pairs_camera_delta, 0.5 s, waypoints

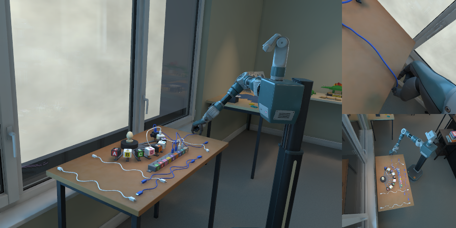R 192 157 2225, -5 95 31, -92 -17 36, 12, tips 15 28 124, 15 67 125, 7 43 74, -10 40 66, -22 39 60. Base. Camera 714, 7 -96 -26

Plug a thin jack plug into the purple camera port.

position x=+0 y=+0 z=+0 rotation rx=-0.1 ry=-0.1 rz=-0.1 grip=-10 thumb thumb_x=+0 thumb_y=+6 thumb_z=+0 index index_x=+1 index_y=-8 index_z=+0 middle middle_x=+0 middle_y=+0 middle_z=+0 ring ring_x=+0 ring_y=+0 ring_z=+0 little little_x=+0 little_y=+0 little_z=+0 | base forward=+0 left=+0 turn_left=+0.0
